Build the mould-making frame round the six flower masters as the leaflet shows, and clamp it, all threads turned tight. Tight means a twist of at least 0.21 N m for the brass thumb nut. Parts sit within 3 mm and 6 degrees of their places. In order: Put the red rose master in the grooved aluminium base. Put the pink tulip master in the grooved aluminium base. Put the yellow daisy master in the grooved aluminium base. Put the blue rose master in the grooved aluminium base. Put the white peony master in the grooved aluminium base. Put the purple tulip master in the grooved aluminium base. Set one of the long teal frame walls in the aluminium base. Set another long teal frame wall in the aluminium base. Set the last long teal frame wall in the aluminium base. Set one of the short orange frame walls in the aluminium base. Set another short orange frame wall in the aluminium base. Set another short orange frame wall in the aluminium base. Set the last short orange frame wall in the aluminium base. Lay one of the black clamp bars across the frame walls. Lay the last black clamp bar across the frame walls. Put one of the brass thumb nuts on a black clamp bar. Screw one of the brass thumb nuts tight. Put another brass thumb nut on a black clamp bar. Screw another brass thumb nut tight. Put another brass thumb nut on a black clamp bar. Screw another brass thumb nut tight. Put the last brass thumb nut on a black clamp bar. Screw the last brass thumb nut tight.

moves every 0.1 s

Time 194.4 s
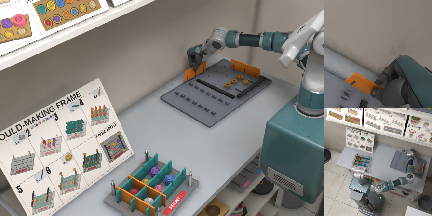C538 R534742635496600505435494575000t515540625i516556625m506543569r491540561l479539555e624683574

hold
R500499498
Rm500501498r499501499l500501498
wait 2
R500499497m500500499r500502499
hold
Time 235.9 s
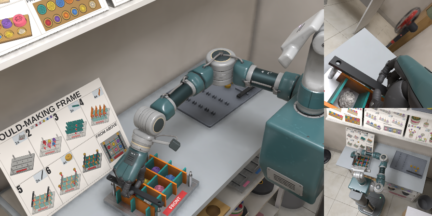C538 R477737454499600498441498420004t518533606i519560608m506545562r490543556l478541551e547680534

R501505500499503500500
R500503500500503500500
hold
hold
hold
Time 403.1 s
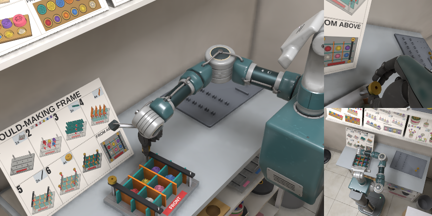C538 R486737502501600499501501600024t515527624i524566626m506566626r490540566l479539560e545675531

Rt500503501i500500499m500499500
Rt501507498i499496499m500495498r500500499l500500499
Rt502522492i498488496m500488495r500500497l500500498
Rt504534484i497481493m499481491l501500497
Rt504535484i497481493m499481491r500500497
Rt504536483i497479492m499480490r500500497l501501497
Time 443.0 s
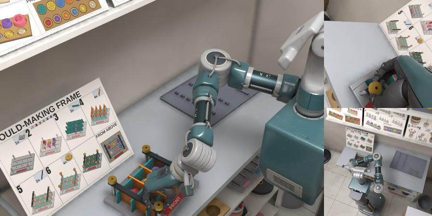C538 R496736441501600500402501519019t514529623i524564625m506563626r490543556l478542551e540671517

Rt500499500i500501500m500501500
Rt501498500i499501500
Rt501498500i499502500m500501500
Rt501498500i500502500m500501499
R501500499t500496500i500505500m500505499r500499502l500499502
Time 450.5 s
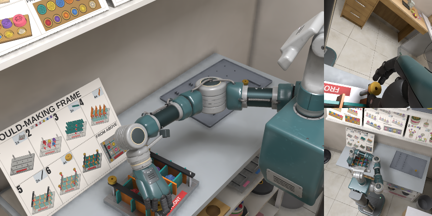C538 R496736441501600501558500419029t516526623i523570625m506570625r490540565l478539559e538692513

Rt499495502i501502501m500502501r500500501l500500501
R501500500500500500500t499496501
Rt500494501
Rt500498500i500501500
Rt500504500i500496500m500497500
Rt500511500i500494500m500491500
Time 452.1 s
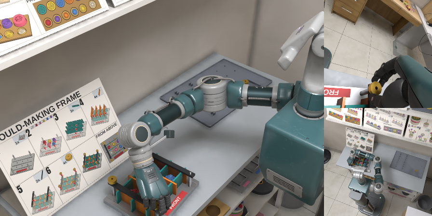C538 R496736442500600501543501410019t515529624i524564625m505563625r490540561l479540555e540692517

R501501500500548501500t503529488m500487494l500500498
R501501500500550501500t504531487i498486495m500486493r500501497l500501498
R502501500500548501500t504533486i498484495m500485493e514477530
R502501499500545501500l500501499e509476519
R502501499500543501500r499501499l500501499
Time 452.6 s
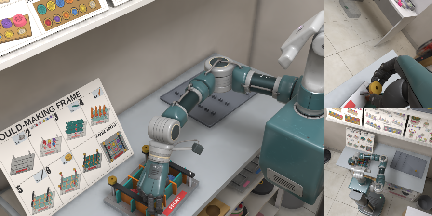C538 R496736442501600501462501407018t513530624i525563625m506564625r491541557l479541552e546684533

R502501499500543500500t506531487i497486495
R502501499500546500500
R501501498501550501500t507529488i497487495r500502499
R501501498501553501500
R501500498501554501500
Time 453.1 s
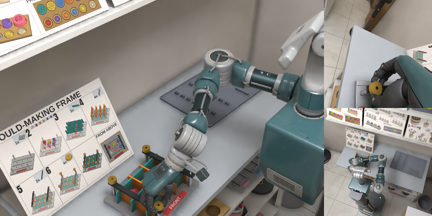C538 R496737441501600500406501466018t513530624i525563625m506564625r490543556l478542551e544678528

R501500498501547501500e489564468
R501500498501538500500t506525491i497488496m499487494
R501500499500524499500t503510498i499496499m500495498
R501500498502510500500t500499500i500501500m500501500
hold
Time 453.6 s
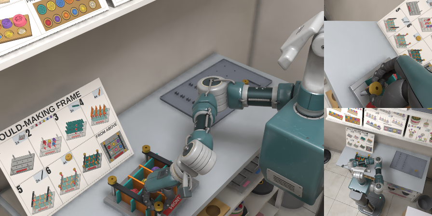C538 R496737441501600499402501521021t512529624i524564625m506565625r490543556l478542551e540694517

Rt500499500i500502500m500501500
Rt501498500i500502500m500502500
Rt501495500i500505500m500505500r500499501l500500501
Rt502496500i500504500r500498503l501498503
Rr500499503l501497504
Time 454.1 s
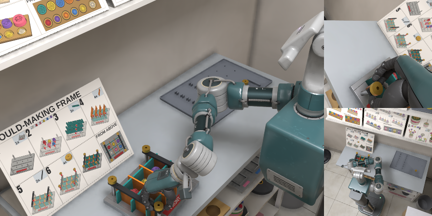C538 R496737441501600500402501521031t513524624i524569625m506570626r490542557l478541552e540694516

Ri499500500m500500499r500499506l501497504
R501500500500499500500t501498500i499502500m500501500r500499505l500499505
R501499500500488500500t501496500i500504500m500503500r500500504l500501503
R501499500500475500500r500500502l500501503
R501499501500461500500i500502500r500500502
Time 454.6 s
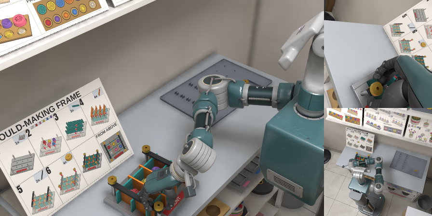C538 R496737441501600501400501504038t515521624i524573625m506573625r490541564l479539559e541694520

R501500501500452500500
R501499501499447500500
R501499500499447499500e512483526
R500500500499451499500e505469515
R499499500499455500500
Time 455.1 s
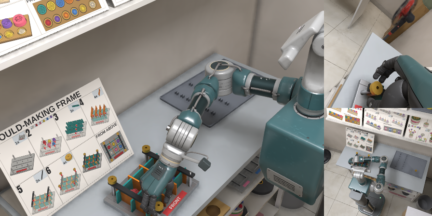C538 R497737442501600502433502425039t515520624i524574625m506574625r490541565l479539560e547687533

R499499500499457500500
R500500499499457499500
R500500499499455499500
R500500498499451500500e487512472
R500500499500448500500t500502500i500498500m500498500e483498464
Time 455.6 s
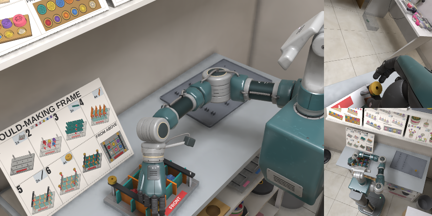C538 R496737442501600501507501400039t515520624i524574625m506574625r490541565l479539560e544693526

R500499499500453500500t500504500
R501499499500461500500t500501500i500499500m500499500e486493465
R501500499500476500500t500505499i500497499m500497499
R501500500501490500500t499500500i500499500m500499500
Rt500499500
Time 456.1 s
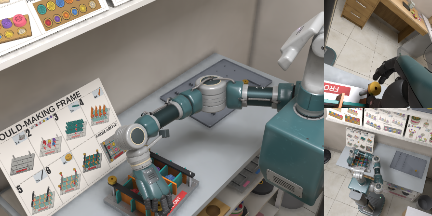C538 R496736441500600500559500419031t515524624i524571625m506571625r490541565l479539560e538690512

hold
Rt500500501i500499500m500499500
Rt500506500i500493500m500493500
Rt500511500i500489500m500489500
Rt501508498i499496499m500496499l500500499
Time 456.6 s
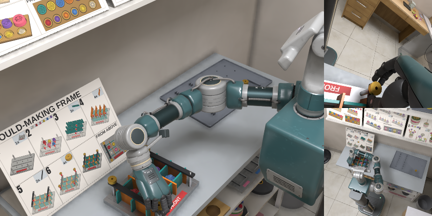C538 R496736441500600501559501419023t515527624i524565626m506565626r490541565l479539560e538690512

Rt502520494i499492497m500492496r500500498l500500497
Rt504533486i498486494m499486492r500500497l501500497
Rt504536484i498483494m499484492r500500497
R502499500500510500500t504536484i497481494m499483493r500500497l501501498
R502499500500524501500i497481493m500484493r500500497l501500498
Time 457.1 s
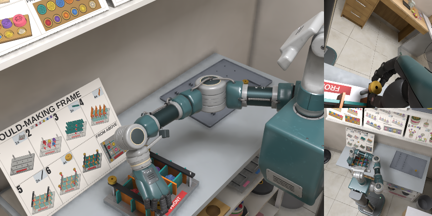C538 R496737442500600501555501416018t514530624i524564625m505562624r490541562l479540556e538690514

R502500500500538501500t505534485i497482494m500486495l500500498
R502500501500548501500t506534485r500500497l500500498e516493540
R502500500499550501500t507536483i496482493m500486493l500500498
R502500500499547501500t507535484r500501497l500501498e513475529
R503500500499544501500t507534484m501486493l500501498
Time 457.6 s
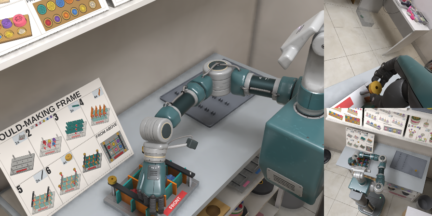C538 R496737442500600501481501402018t513530624i524564625m505562624r490541558l479540553e545685531

R503500499500542501500
R503500498500541500500r499501499l500501499
R503500498500543500500
R502500498500548501500
R502499497501552501500
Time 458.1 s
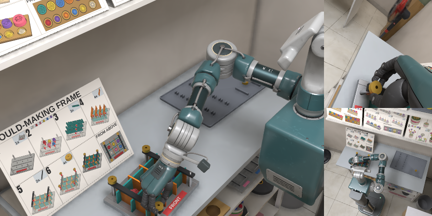C538 R496737442501600500418501443018t513531623i524565625m506563624r490542556l478541551e546670531

R502499497501554501500
R501499497500550501500
R501499497500543501500t508534484i497480492m499484493r500501499
R501499497501529501500t504518494i498490497m500492497r500501500
R500499498501514500500t499500500i499500500m501500500r500499500
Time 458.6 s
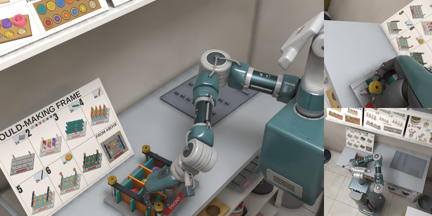C538 R497737442500600500402501517018t513531623i524565625m505563625r490543556l478542551e539671517

Rt500499500i500501500m501501500r500499500
Rt500499500i500502500m500501500
R501499498t501499500i500502500m500502500
Rt500499500i500502500m500502500
Rt501497499i500503500m500503499
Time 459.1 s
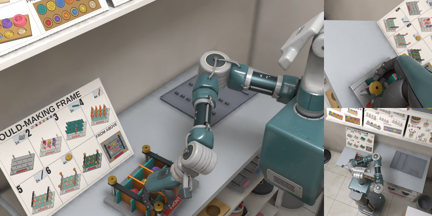C538 R496737441501600500402501521025t513527624i524568625m506567625r490542556l478542551e539672515

Ri500501500m500503499
Rt500498500
Rt500498501m500500501r500499502l500499502
R501500500500493500500t501495501i500504500m500503501r500499506l500499503
R501499500500481500500m500504501l501497504
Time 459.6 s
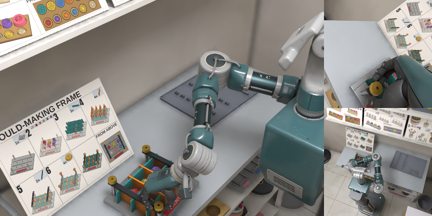C538 R496737441501600500401501517032t513523624i524570625m506570625r490541559l478541553e539672516

R501499501500467500500l501499505
R501499502500455500500t501499500r500500502
R501500502500449500500r500500502l500500503
R500500501500450500500r500500502
R500500500499452500500r500500502l500500502
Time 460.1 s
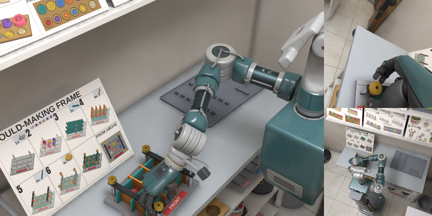C538 R496737442501600502416502445038t515520624i524573625m506574625r490540564l478539558e545673530

R500499499499454499500r500500502
R500499500499456499500
R500500499499456499500e500567497
R500500499499455500500
R501502500500453499500
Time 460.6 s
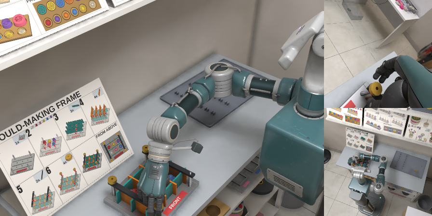C538 R496737442501600500480501402038t515520624i524573625m506574625r490540566l478539560e546692531

R500500499501449500500e483501466
R501500498500449499500m501499500e482495461
R500498499499456500500t501508499i500496499m500496499r500500499l501500499
R500499499500468500500t500500501i500499500m500499500r500500501l501500500
R501500500501484500500t501508499i500496500m500496499r500500499l500500499
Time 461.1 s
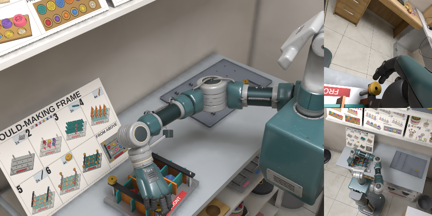C538 R496736441500600500555500417032t515524624i524571625m506571625r490540565l479539559e539692514

R501500500501495500500t500498500i500500501m501500500r500500501l500500501
hold
Ri500501500m500501501
R501500500500500500500t500503501i500495500m500496501
Rt500510501i500493500m500490500l500500499
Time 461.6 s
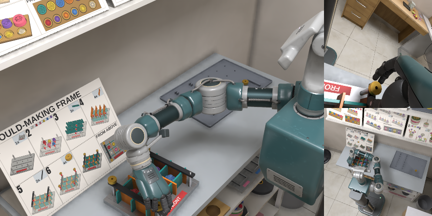C538 R496736442500600500559500419032t515523624i524570626m507570626r490540566l479539560e538692512

Rt500507500i500497500m500494500
Rt501512496i499493498m499493497r500500498l500500498
Rt502524490i498486495m499488494r500500497l501500497
Rt504536483i497480493m499482491r500500497
R502499499500505500500r500500497l501501497
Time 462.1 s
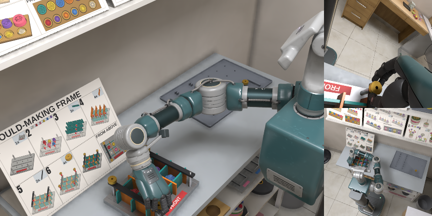C538 R496737442500600500559500419019t515530623i523565625m506564625r490540564l479539557e538692512

R502500499500517500500i497480493m499482492r500500497e505499517
R502500499500530501500i498481493m499483492r500500497l500500498
R502500500500543501500r500500497l500500498
R502500500500550501500e516491539
R502500500500549501500r500501497l500501498
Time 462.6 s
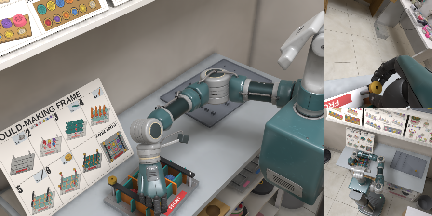C538 R496737442500600501506501400018t515530624i525563625m506564625r490540559l479540554e543691527

R502500499500545501500
R502500499500543500500e509487517
R502500499500542500500t505534485i496483494m499484493r500501499l500501499e506507509
R502500498500543501500e503528500
R501500498500546501500t506533486r499501499l500501499e499527493
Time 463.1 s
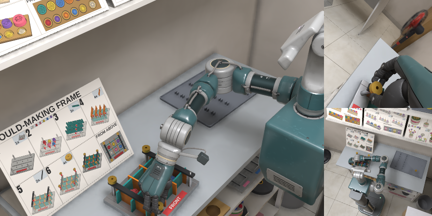C538 R496737442501600501434501425018t514531624i523564625m505564625r490542557l478542552e547690534

R501500499501549501500
R501500498501552501500
R501500498501553501500
R501500498501547501500
R500499499501537500500t504524491i498486496m500488495r500501499
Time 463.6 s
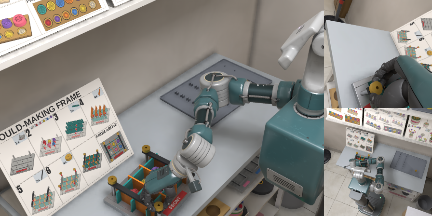C538 R496737441501600499400501502018t514531624i523564625m505564625r490542556l478542551e542694522

R501499499501521500500t501509498i500495499m500496499r500501500
R501499499501508500500t500499500i500501500m500501500r500499500
Ri500501500r500499500
Rt501499500i499502500m500501500
R501500499501500500500t501498500i500502500m500502500
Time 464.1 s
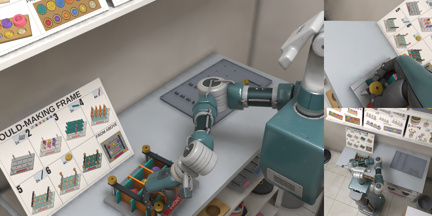C538 R496737441501600500402501520023t514528624i523567626m505567626r490542556l478542551e540695517

Rt501494500i500504500m500504500r500500502l500499501
Rt501495500m501505499r500499504l500500503
Rt501497500i500501499m501503499l500499504
Rm501500500r500499506l501498506
R501500501500498500500t500497500i500503500m501502500
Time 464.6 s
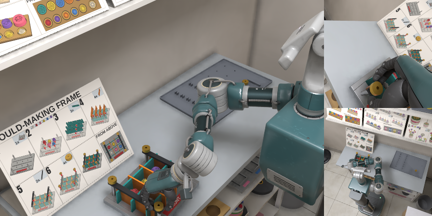C538 R496737441501600500402501520032t515523624i523569625m506571625r490540561l478540556e540695517

R501499501500487500500i501504500r500500504l500500502e504496513
R501499500500474500500l500500501
R501499501500460499500r500500502
R501499501500451499500
R500499501500449500500l501500501e515496530
